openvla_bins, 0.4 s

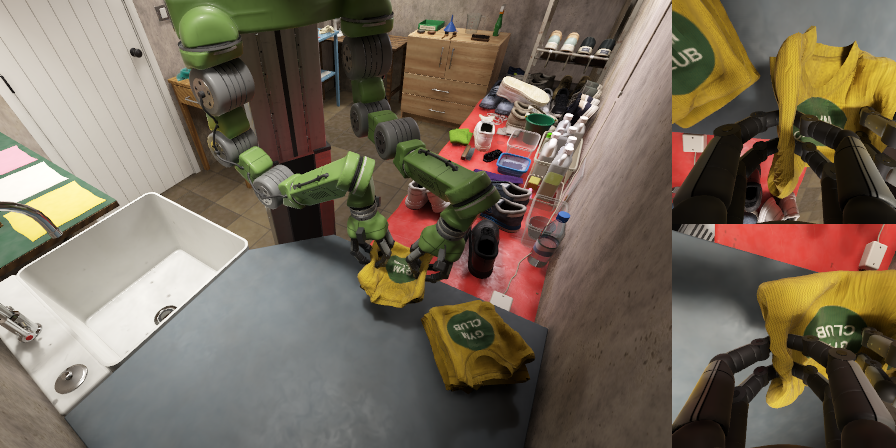R 99 88 815, 23 76 61, 91 6 -42, 1, tips 19 -10 144, 18 7 143, -18 10 144, -18 -7 143. L 211 114 779, -16 67 73, -92 -37 13, 1, tips 18 11 144, 18 -6 142, -18 -7 143, -18 10 144. Base. Camera 1621, -5 -72 -69

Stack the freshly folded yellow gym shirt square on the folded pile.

145 134 104 120 114 117 0 128 128 128 128 128 128 128 128 128 128 128 128 148 128 110 120 114 117 0 128 128 128 128 128 128 128 128 128 128 128 128 128 128 128
